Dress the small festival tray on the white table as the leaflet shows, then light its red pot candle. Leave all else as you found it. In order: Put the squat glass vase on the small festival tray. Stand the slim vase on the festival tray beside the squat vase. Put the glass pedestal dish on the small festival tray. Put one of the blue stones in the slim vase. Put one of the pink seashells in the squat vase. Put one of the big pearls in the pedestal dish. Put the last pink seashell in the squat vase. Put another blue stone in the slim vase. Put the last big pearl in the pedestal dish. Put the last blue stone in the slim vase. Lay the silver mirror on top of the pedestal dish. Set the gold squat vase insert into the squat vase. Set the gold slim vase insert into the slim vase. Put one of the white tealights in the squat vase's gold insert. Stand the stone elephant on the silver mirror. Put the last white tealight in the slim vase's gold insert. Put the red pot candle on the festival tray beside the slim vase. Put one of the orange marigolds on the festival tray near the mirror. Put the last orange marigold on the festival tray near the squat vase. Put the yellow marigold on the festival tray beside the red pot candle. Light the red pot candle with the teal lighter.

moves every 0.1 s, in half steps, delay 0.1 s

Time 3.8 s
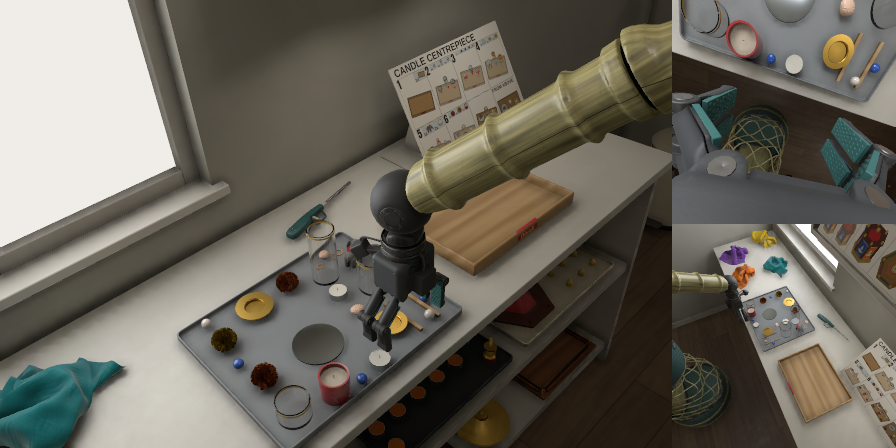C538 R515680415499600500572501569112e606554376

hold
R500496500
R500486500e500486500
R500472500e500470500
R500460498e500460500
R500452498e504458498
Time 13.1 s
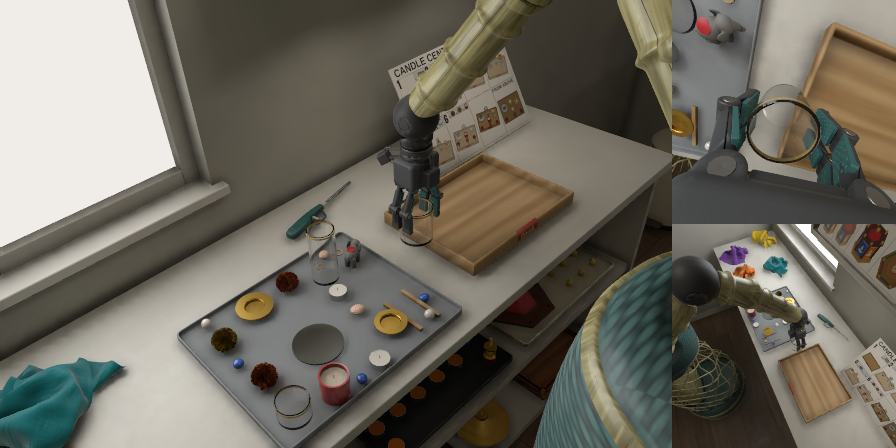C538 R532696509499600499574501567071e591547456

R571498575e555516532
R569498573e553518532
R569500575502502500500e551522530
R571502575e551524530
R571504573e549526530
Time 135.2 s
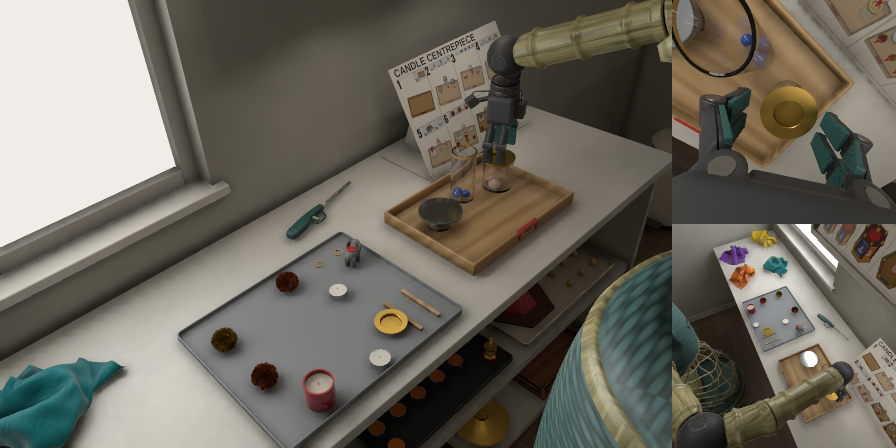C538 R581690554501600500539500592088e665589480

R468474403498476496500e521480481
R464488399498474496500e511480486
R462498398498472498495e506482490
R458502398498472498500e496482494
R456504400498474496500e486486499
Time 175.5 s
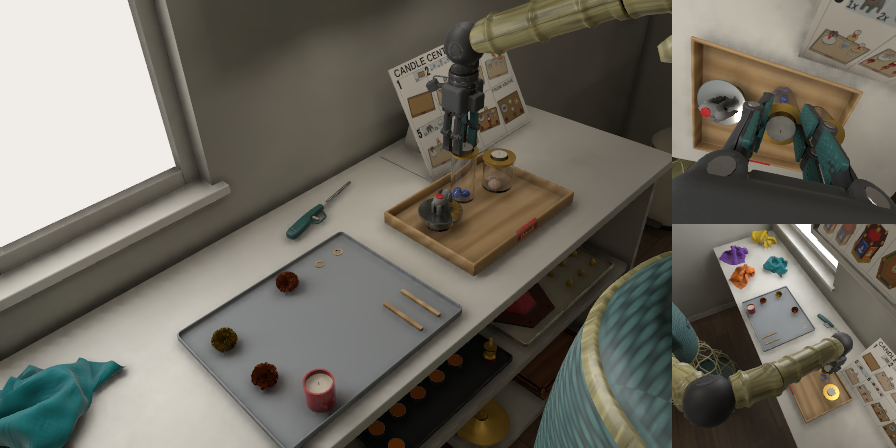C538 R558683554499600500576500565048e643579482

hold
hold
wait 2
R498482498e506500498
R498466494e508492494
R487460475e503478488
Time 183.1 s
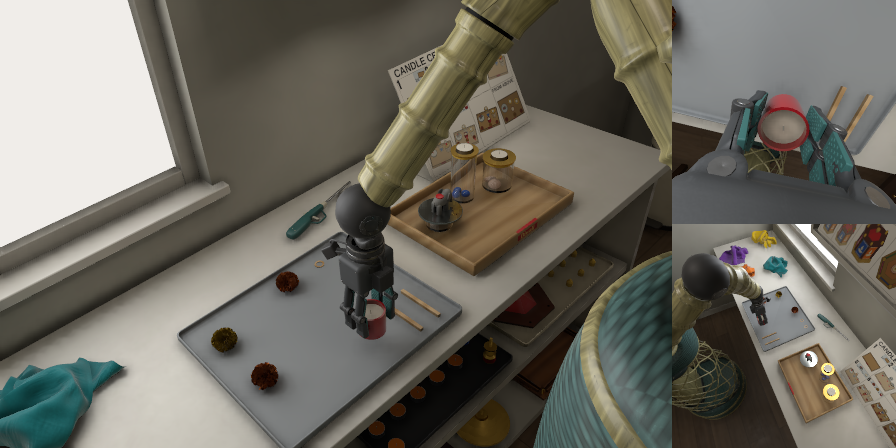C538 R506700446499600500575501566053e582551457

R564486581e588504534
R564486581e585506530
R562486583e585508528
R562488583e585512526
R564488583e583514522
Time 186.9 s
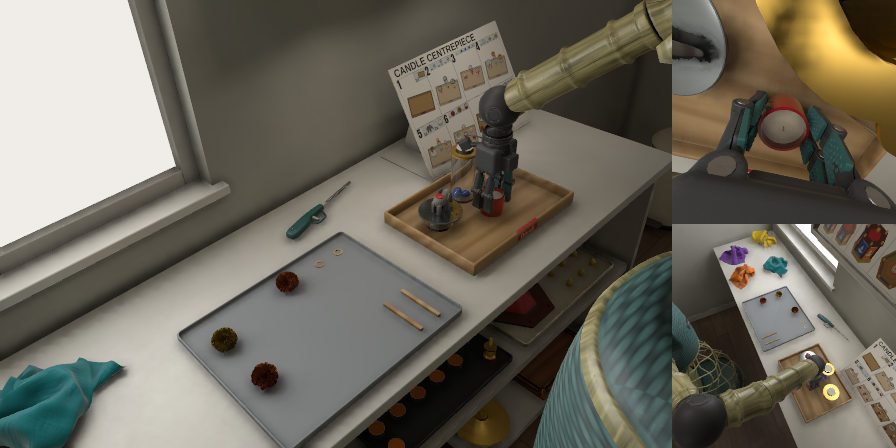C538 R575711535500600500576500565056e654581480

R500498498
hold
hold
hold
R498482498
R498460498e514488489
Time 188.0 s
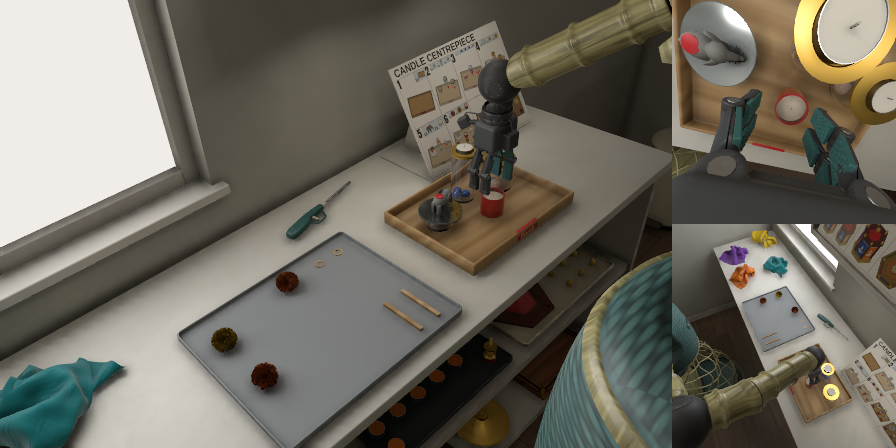C538 R567690528500600501576500565066e656571473

R425466429e451460488
R423476427e446466492
R423486425e442468492
R421492423e436472493
R419496425498500500504e432474493
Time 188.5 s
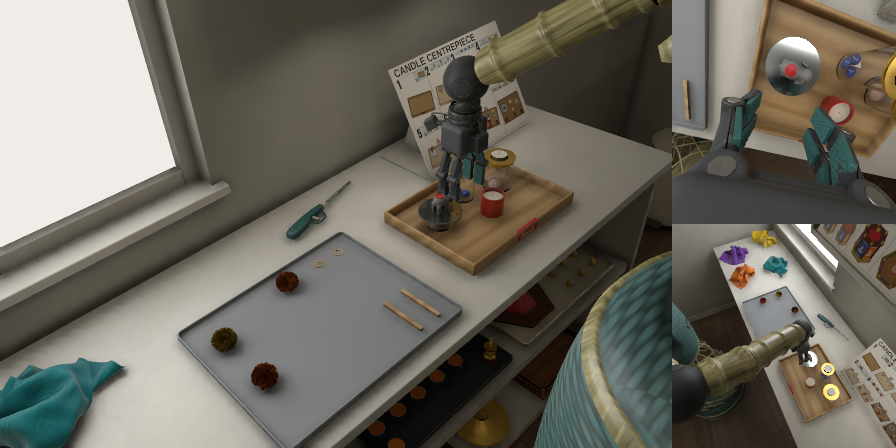C538 R549684510500600500576500565066e640561470

R419498423e430478493
R419500425e428480493
R421504425e426482491
R421508425500498502500e421484489
R421510425e419488487
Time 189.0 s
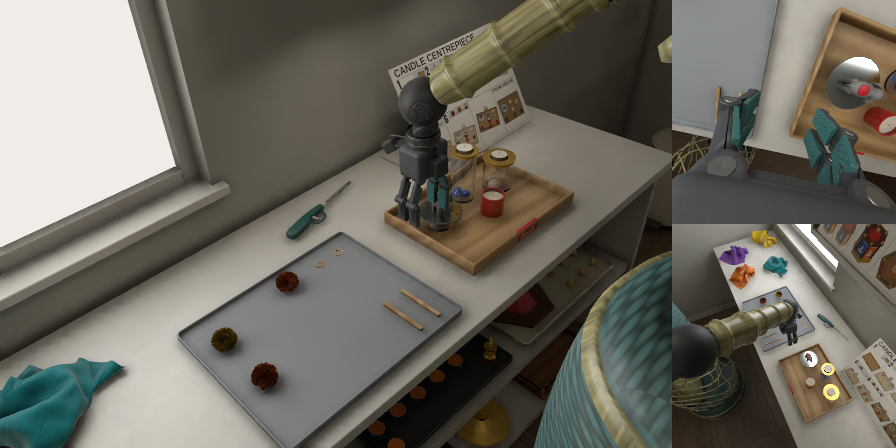C538 R526684490501600500576499565070e618555468

R421510425e417490486
R421510425e417494484
R421512425e415496482
R421514425e413500480
R421516425e413502478
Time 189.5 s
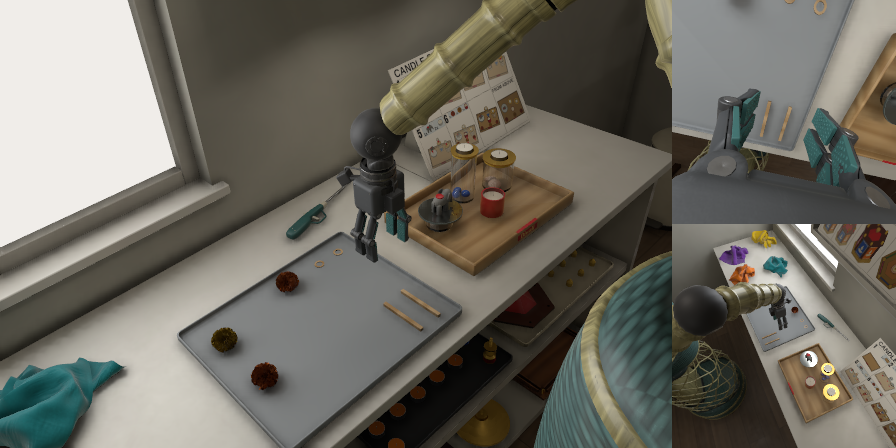C538 R504687469500600500575499566070e594553462

R421516427e413506474
R421516427e415508472
R423520427e415512472
R421520427e415514468
R421522427e416518466
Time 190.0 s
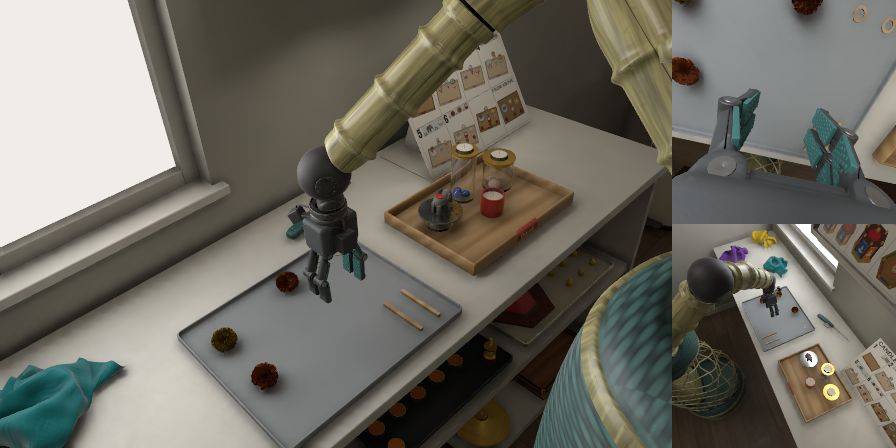C538 R482692449500600500575500566070e569555454

R423522427e418520463
R423524427e418522463
R423526429e420526461
R429528433e426528463
R437526441
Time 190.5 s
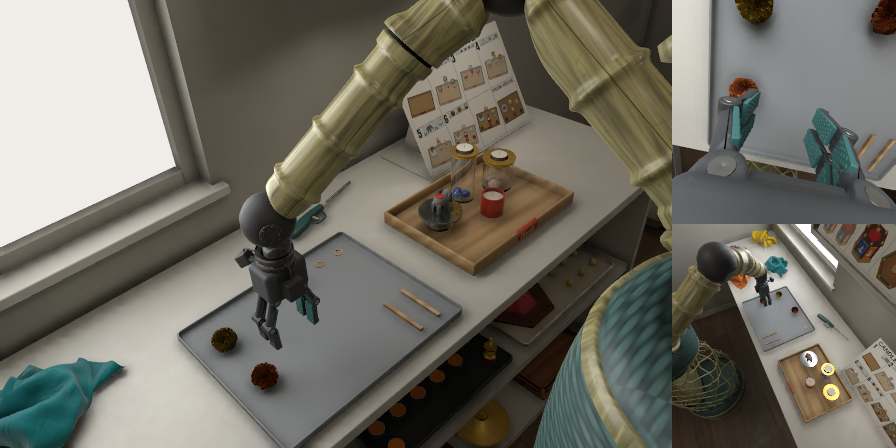C538 R461699429500600500575499566070e547561443

R456522458
R473518477
R488510493500498502500
R498504498
hold
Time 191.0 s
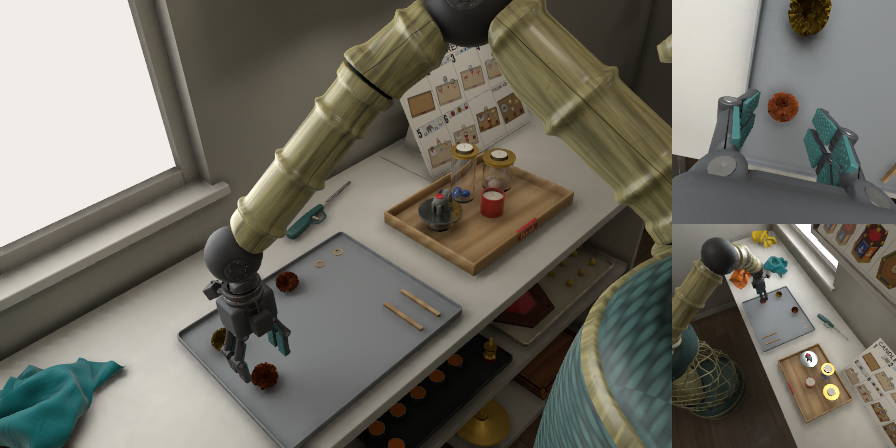C538 R452704421500600500575500566070e539565439

R502498500
hold
hold
R502500502
hold
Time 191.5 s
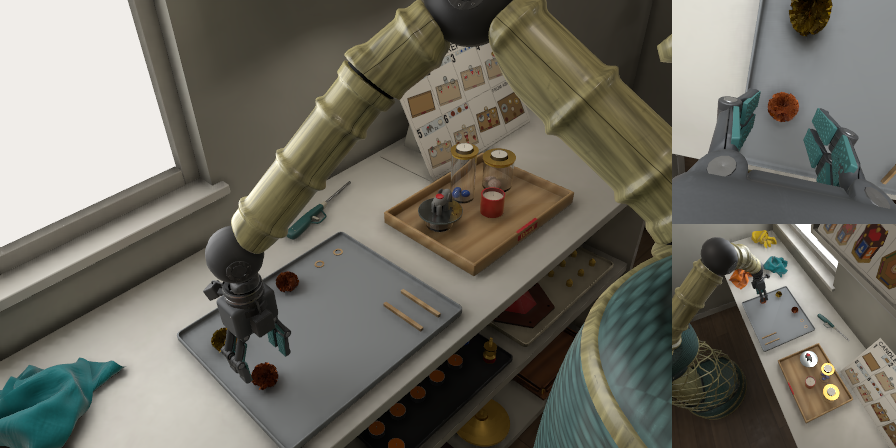C538 R452703421500600500575500566070e539565439

hold
R500500500
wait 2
R500514498
R500528498
R500542498
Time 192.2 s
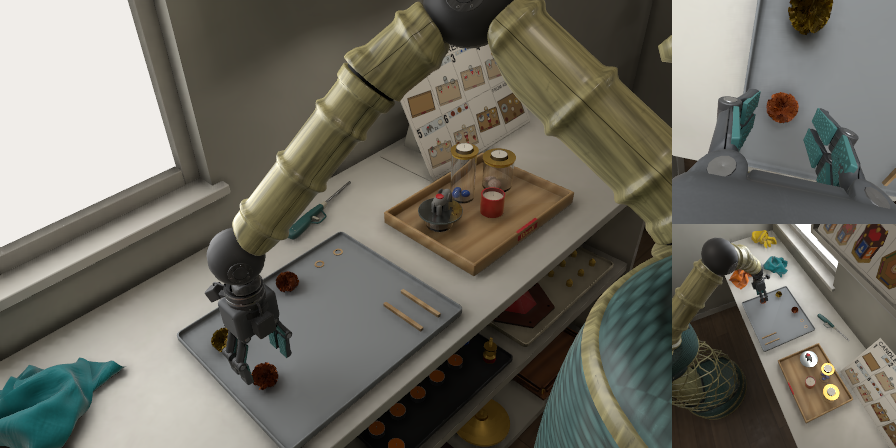C538 R452707421500600500575500566070e538566439

R498546498e480528505
R500534498e486524507
R500518500e492512502
R500506500500500500500e496504498
hold
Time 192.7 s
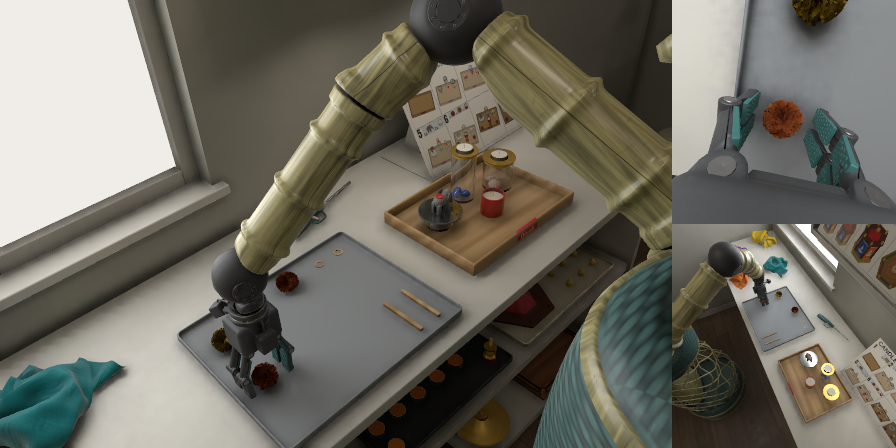C538 R452714421500600500575500566070e534571439

hold
R500500500500500500473
hold
hold
hold
hold
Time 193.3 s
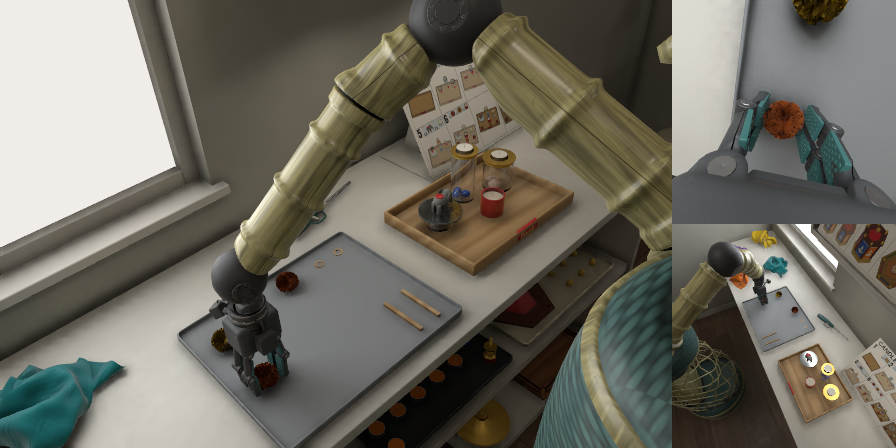C538 R452714421500600500575500566046e534571439

hold
R502498500500500500495
hold
hold
hold
R504490502
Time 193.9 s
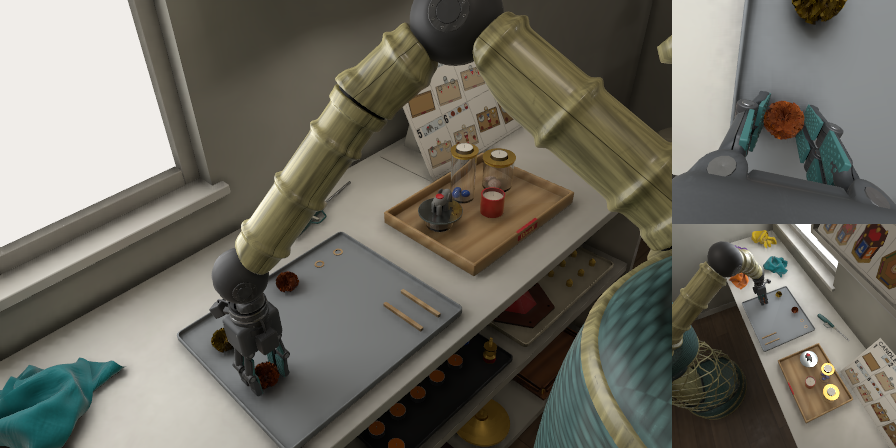C538 R452714421500600500575500566046e535571439

R512478509
R539474528
R564476545
R579478559e572468541
R585480562e578472547
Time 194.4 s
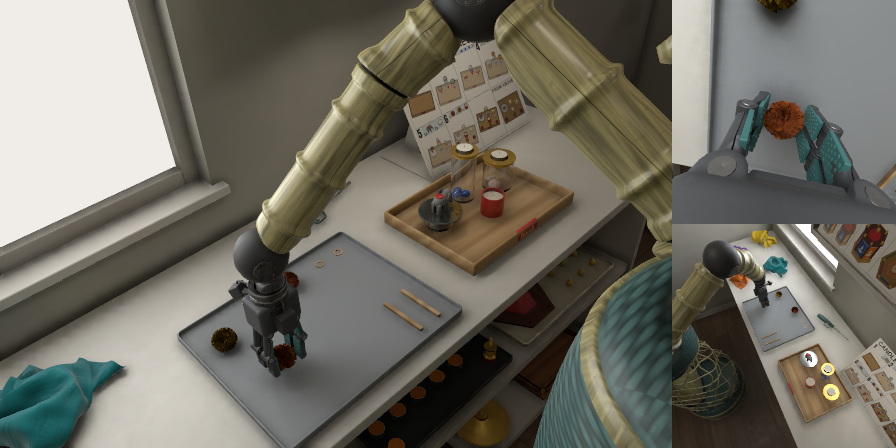C538 R467708432499600500575501566046e547563445

R589484562e578474543
R587484562500502498500e578474537
R587486562e578478535
R587486564e579480533
R589490564e581484533
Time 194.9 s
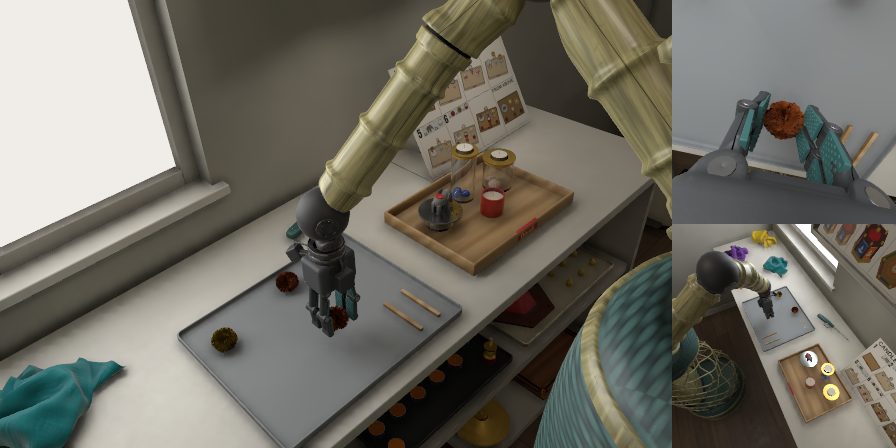C538 R489704448499600500575501566046e569557455

R587490564e583486530
R587490564e585490528
R587490562e587492526
R587492564e587494524
R587494564e589498522
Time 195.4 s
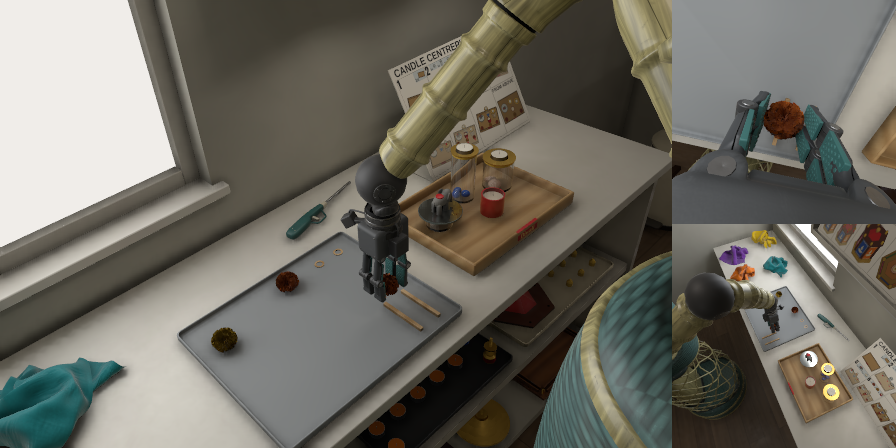C538 R514702466499600500575501566046e594554464

R587496564e589502520
R587496564e589502516
R587498564e589506514
R587500564502502500500e589510512
R587504564e587512512
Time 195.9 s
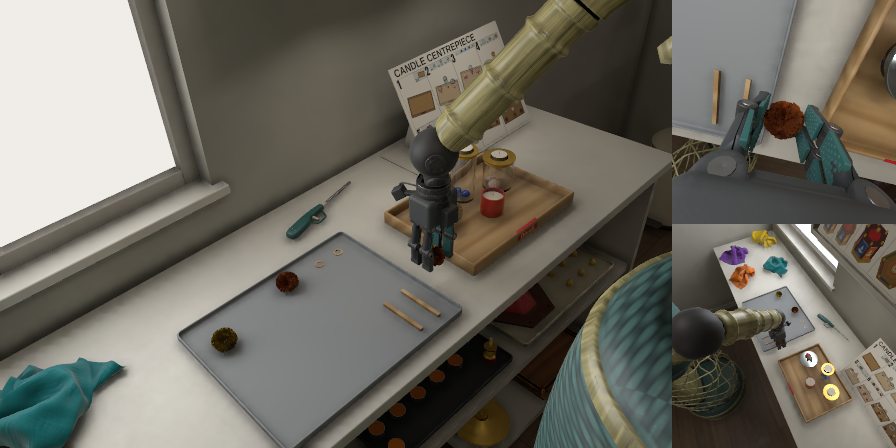C538 R538702483499600500576501565046e620556469

R585508564e581516511
R581516559e568520509
R570520551e556524510
R546522536e528518509
R523522519
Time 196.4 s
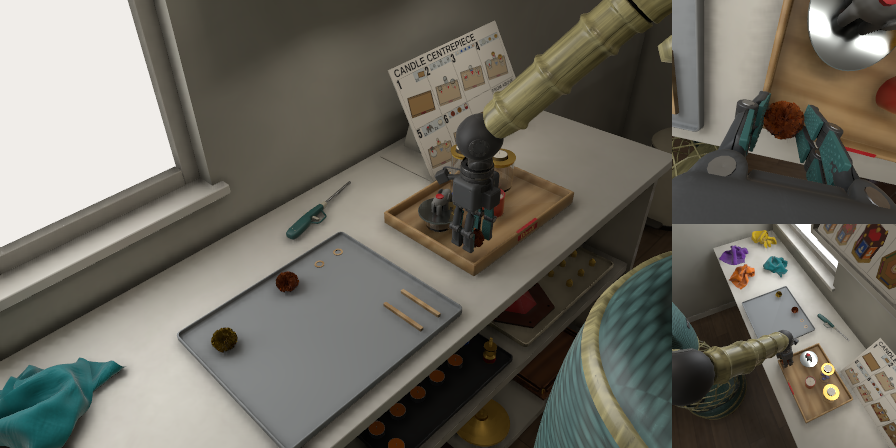C538 R559707498499600500576501565046e638562472

R506514506
hold
hold
hold
hold
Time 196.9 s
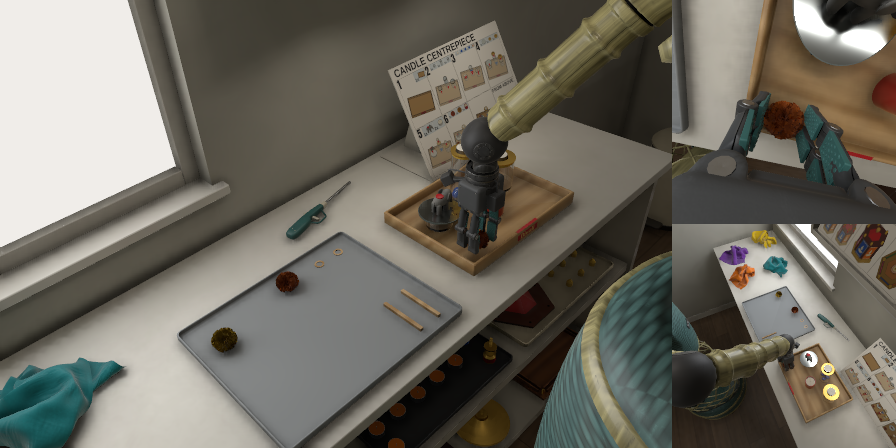C538 R559708499500600500576500565046e637562472

R498500498
hold
R498500498
hold
hold
hold
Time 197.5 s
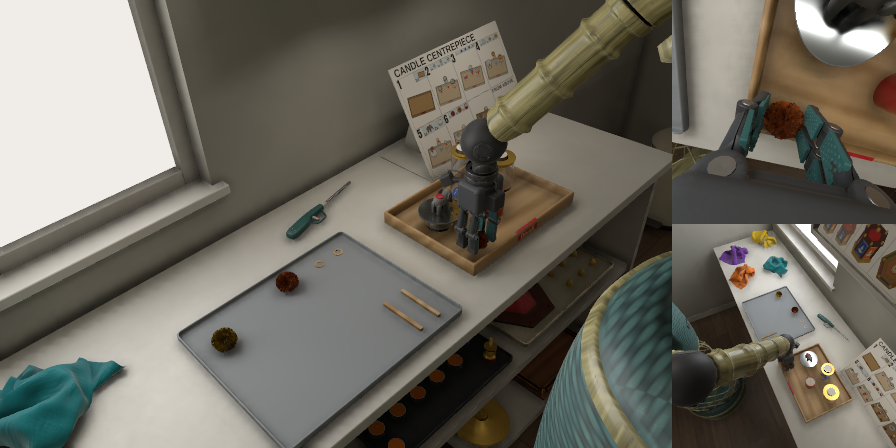C538 R559708498500600500576500565046e637562472

R498506502
R498516502
R498524502
R498524502
R498518500
R500510498500500500514
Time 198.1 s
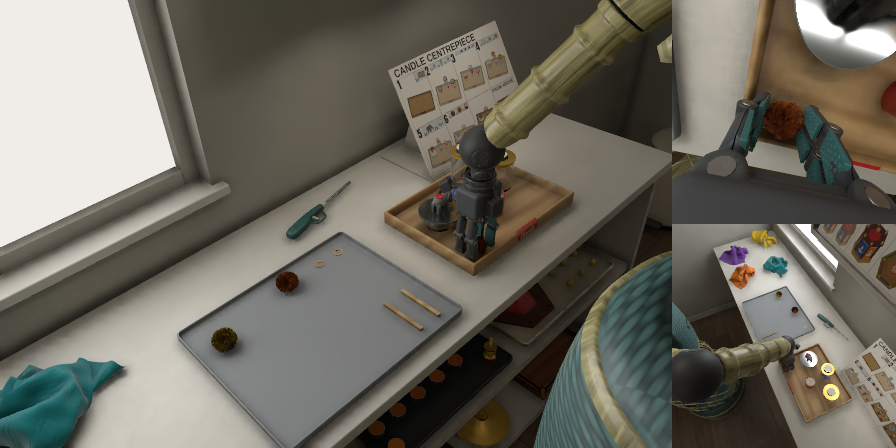C538 R559713499500600500576500565046e633565475

R500504498500500500508
hold
hold
hold
hold
R500482500e516498495
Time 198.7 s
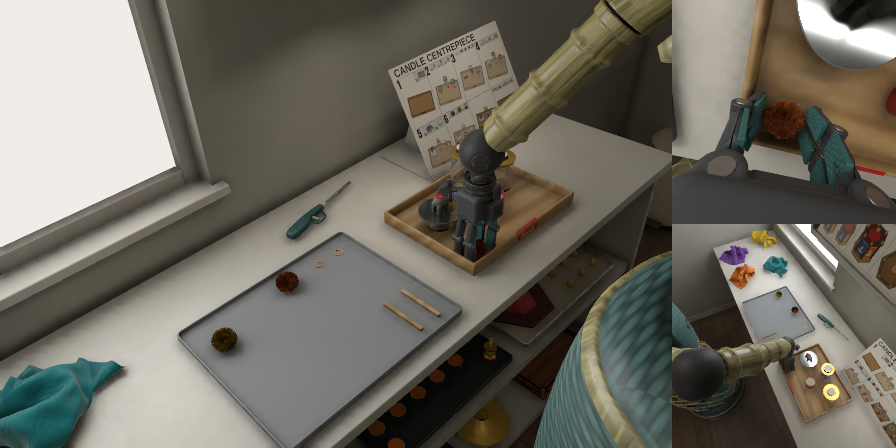C538 R559714499500600500576500565054e633565475

R500462500e526490489
R500446498e529480481
R496440498e527476479
R480456495e505484486
R460476492e474490497
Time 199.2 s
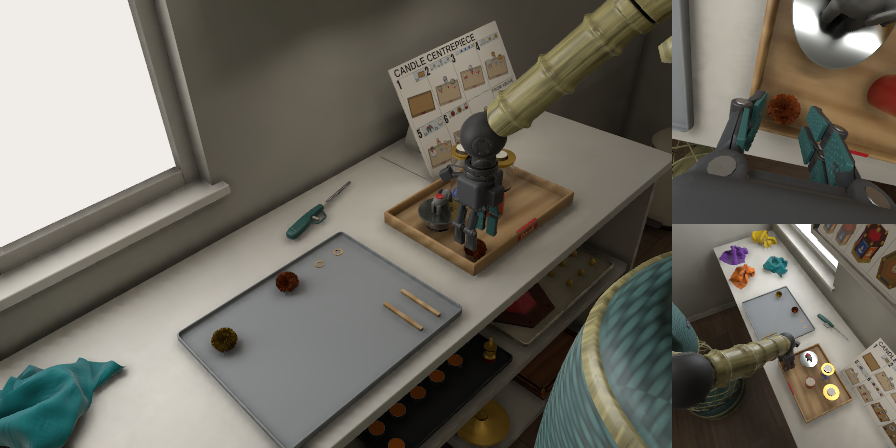C538 R557702498499600500576500565054e639560470

R429488489e442496504
R405492484e418498507
R395496478e408502508
R393496479500500500515e406504504
R393498481e408508502
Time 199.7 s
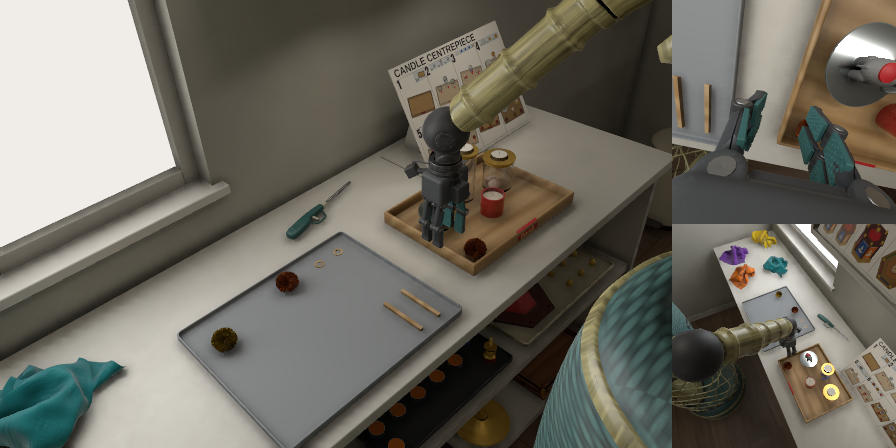C538 R532700494501600500576500565059e617560472

R393498481e412510502
R393498481500498502500e414512500
R393500481e414516496
R393502481e414520494
R391502481e414522492
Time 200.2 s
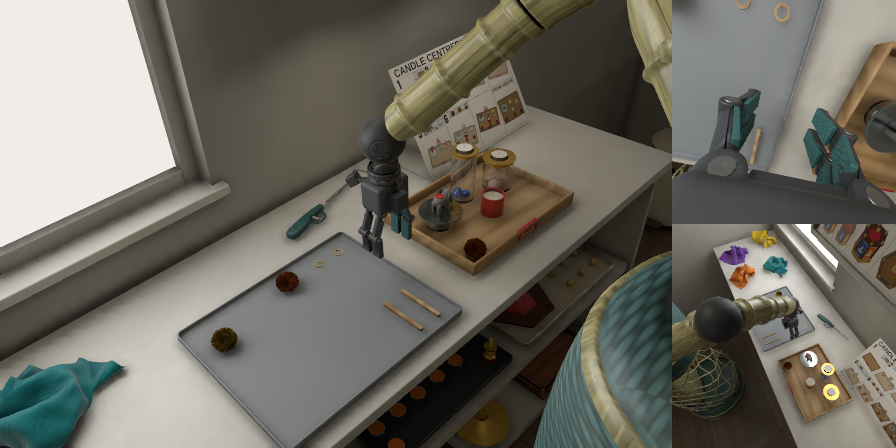C538 R506699490501600500576500565069e592564471

R391502481e416524492
R393504481e417528490
R393504481e417530486
R393506481e417534484
R399510482500498502500e423536483
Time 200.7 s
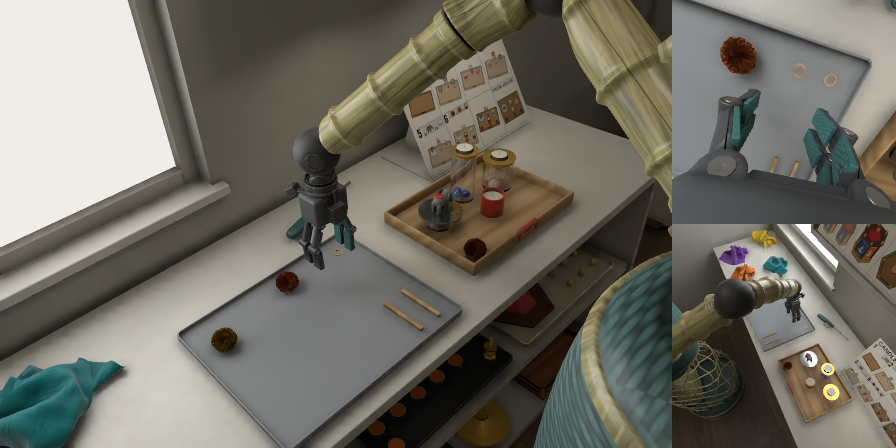C538 R476700485501600500576500566069e568572467

R411514484e431536485
R439514489e450530490
R464512494e470520493
R486508499e488510499
R496502500
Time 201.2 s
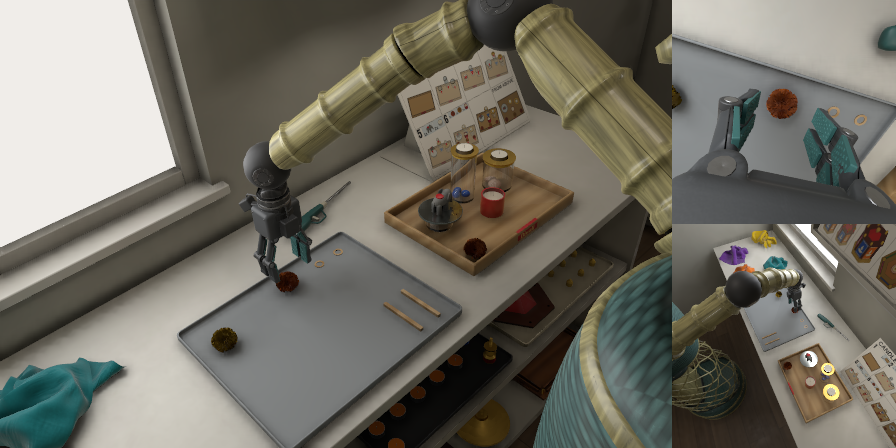C538 R458704481500600500575500566069e556579465

hold
hold
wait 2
R502500500
hold
R502500500
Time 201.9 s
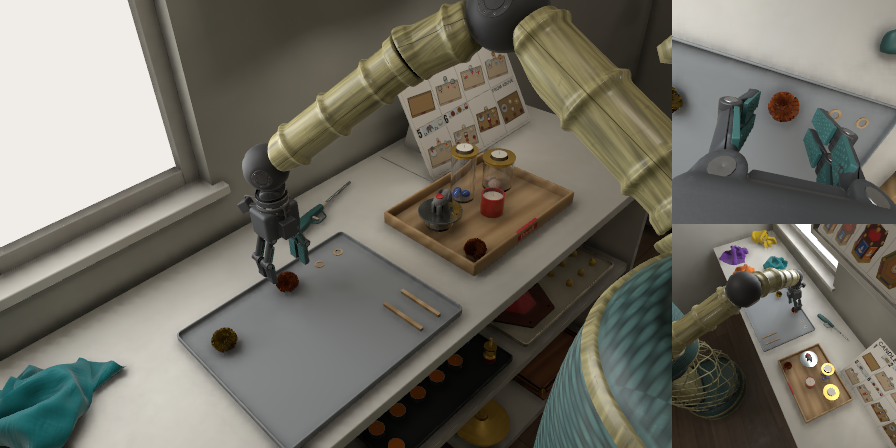C538 R458704482500600500575500566069e557579465

hold
hold
hold
R500512498
R500528498
R500542500
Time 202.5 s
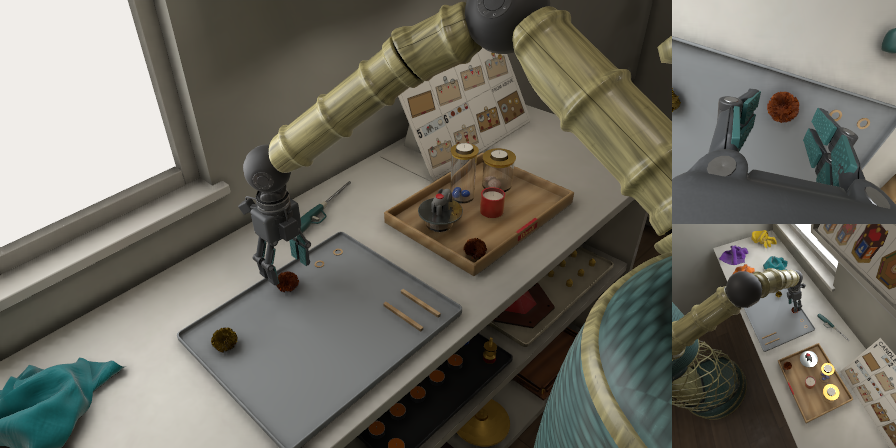C538 R459707481500600500575500566069e556580465

R500546500
R500534500
R500518500
R500506498
hold
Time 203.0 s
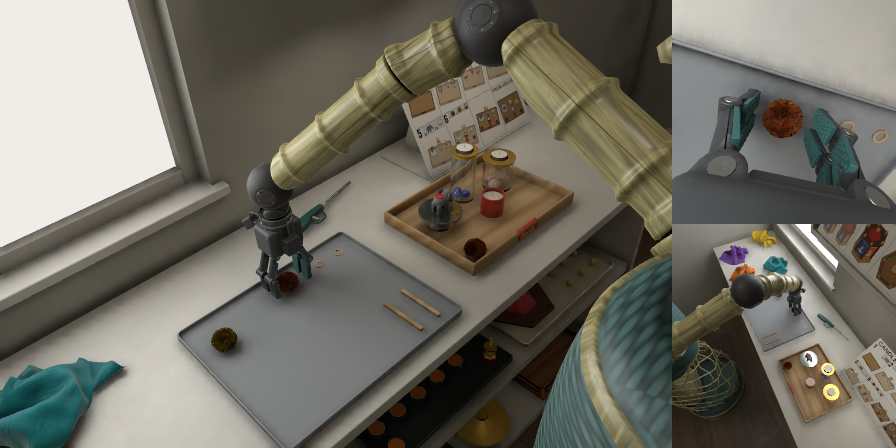C538 R458715481500600500575500566069e553584466

hold
R500500500500500500473
Re502504504
hold
hold
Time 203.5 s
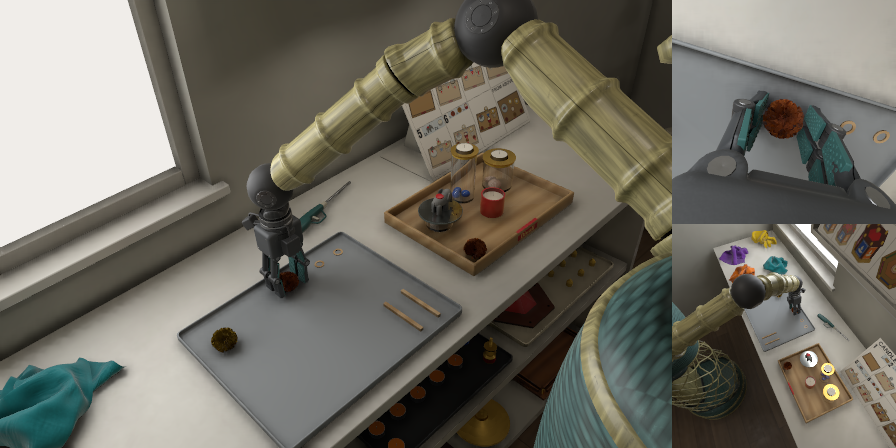C538 R458715481500600500575500566046e553584466

hold
hold
R506488500500500500495
R518478501
R548472506
R577472511e563460515
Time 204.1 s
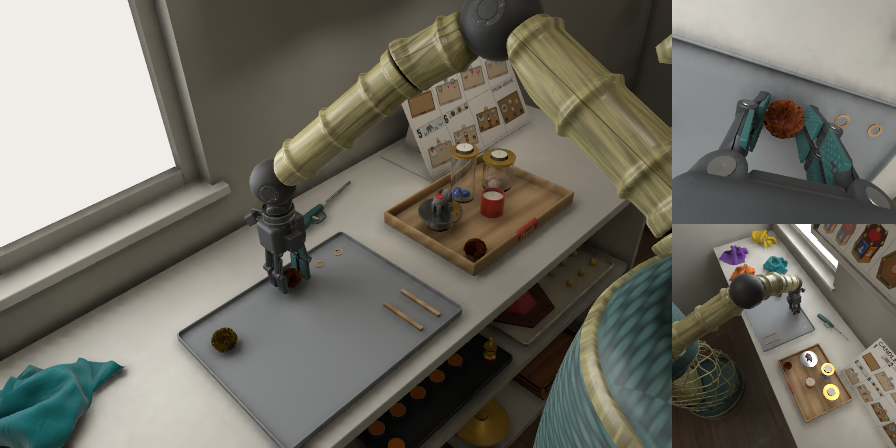C538 R466710482499600500575500566046e558580466

R595474514e579456519
R603476516e583458516
R603478518e585462514
R603480520e585466512
R605482522e585470512
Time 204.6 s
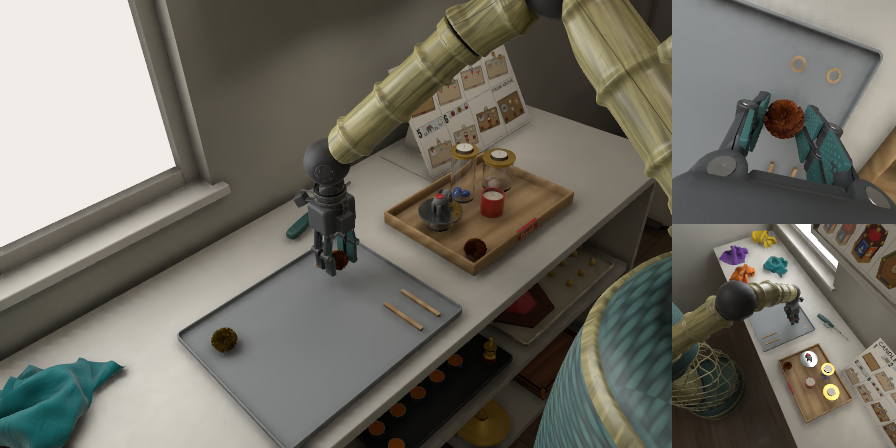C538 R494704487499600500575501566046e581568470

R603482526500502498500e587474510
R601484528e588478508
R603486530e590482506
R601484532e592484504
R602486534e592488504
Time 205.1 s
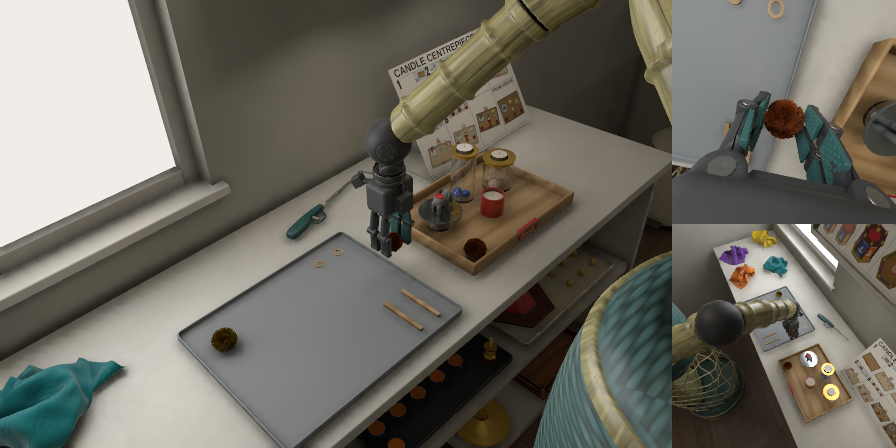C538 R519701494499600500576501566046e607562473

R602488536e592492502
R600488538e592496500
R598488542e592502498
R598490542e592506496
R598492544e590508494
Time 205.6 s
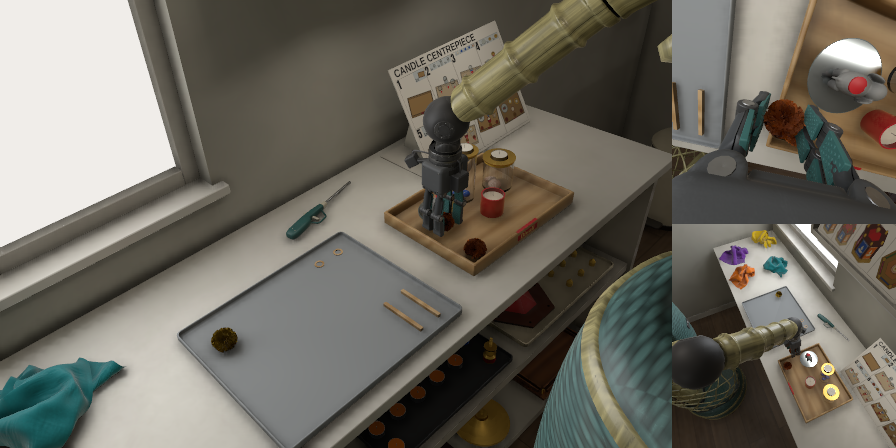C538 R547698504499600500575501566046e633562472

R596492546e588510492
R594494548e584514490
R594496552e582518491
R594498554502502498500e578522489
R592500556e572522489
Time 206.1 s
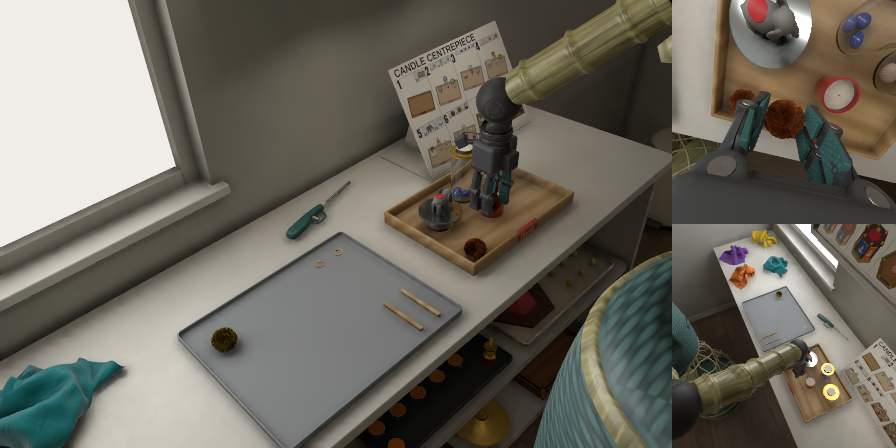C538 R574697518499600500576501565046e658567470

R590502556e566526491
R591504558e562528491
R589512560e554532494
R587520562e546534498
R576532557e534536505
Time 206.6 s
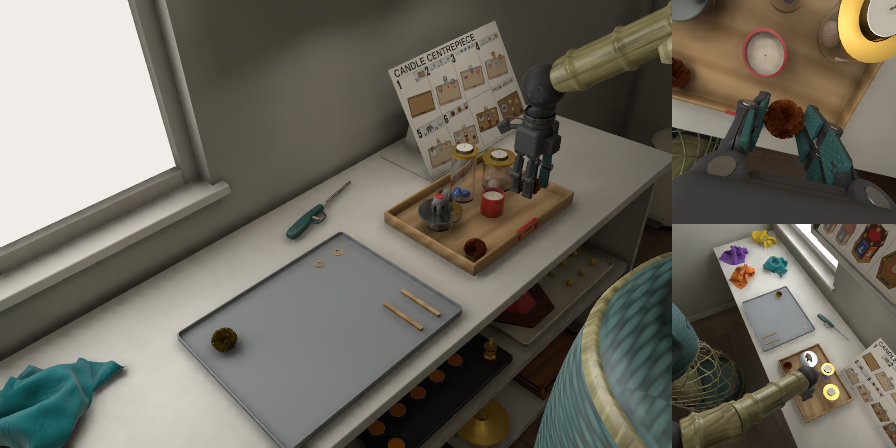C538 R598700533499600500576501565046e675576468

R562538547e522536509
R537536528
R515528513
R504514504
hold
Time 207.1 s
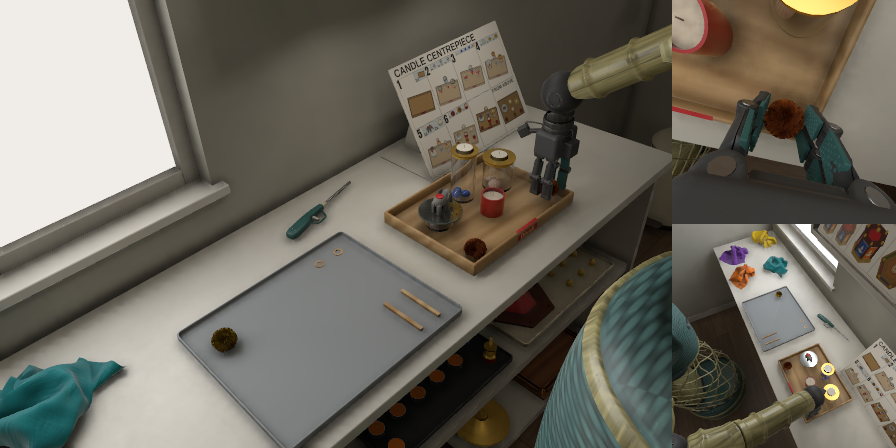C538 R608709540500600500576500565046e678582470

R498496498
hold
hold
hold
R504506504
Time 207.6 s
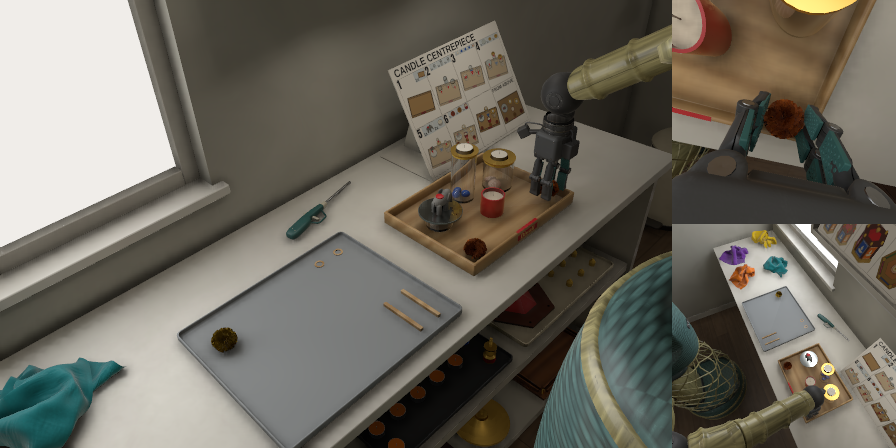C538 R608709541500600500576500565046e678582470

R508514506
R506522504
R502526502
R500520500
R500510500500500500514e504512504
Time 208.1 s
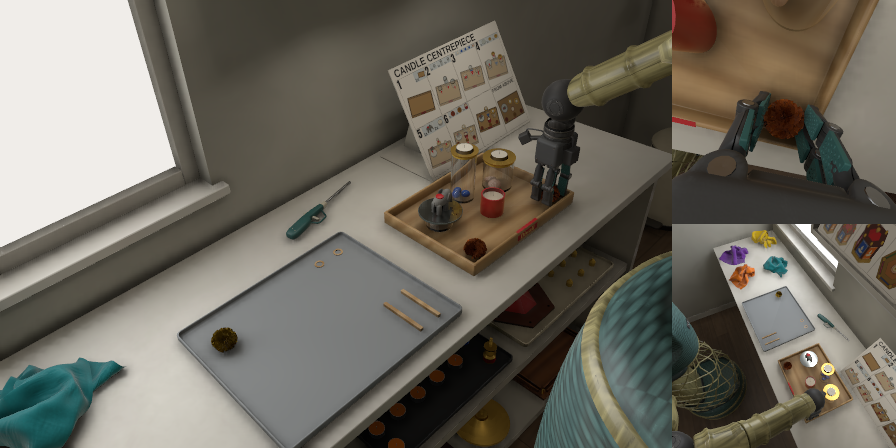C538 R609714542500600500576500565046e677585472

R500504498500500500508e506510502
Re504504500
hold
hold
hold
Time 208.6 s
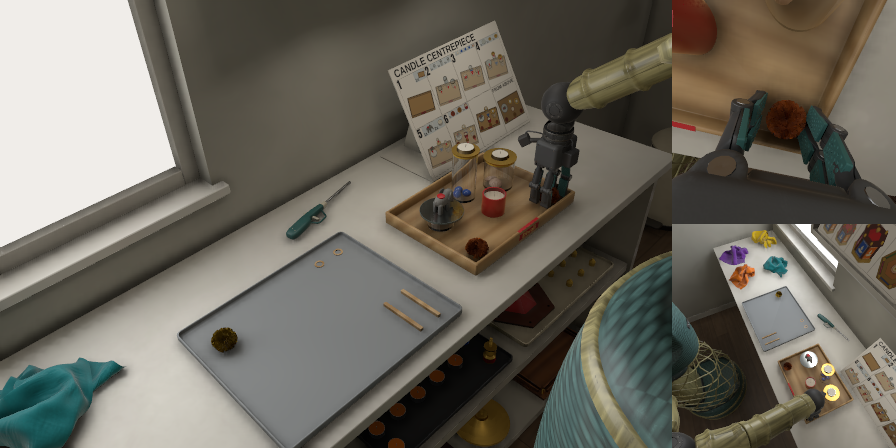C538 R609715542500600500576500565054e678586472

hold
hold
hold
hold
hold
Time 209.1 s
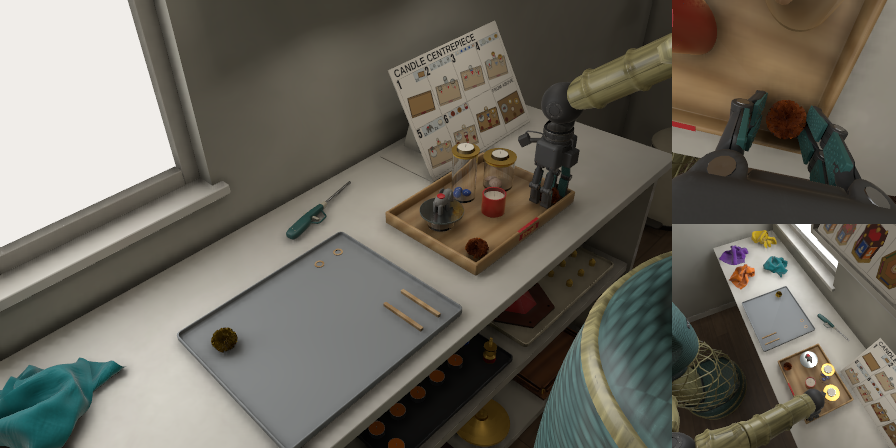C538 R609715542500600500576500565054e678586472

hold
hold
hold
hold
hold
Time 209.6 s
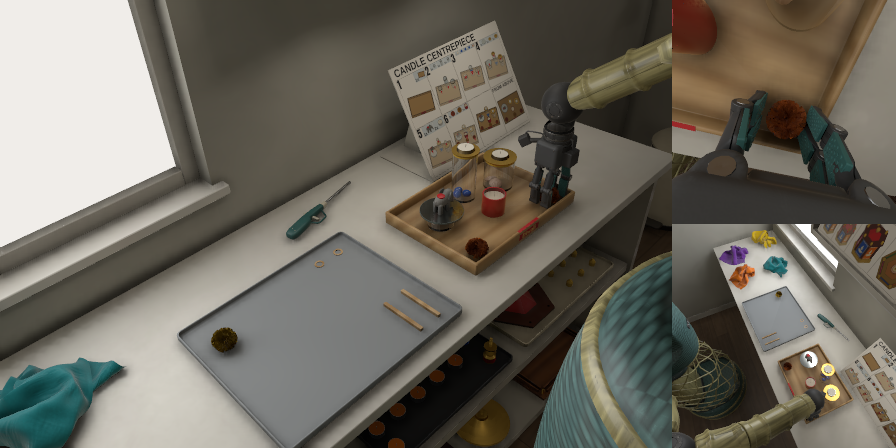C538 R609715542500600500576500565054e678586472

hold
R500482500
R500460500
R498434498
R492420494e513468475
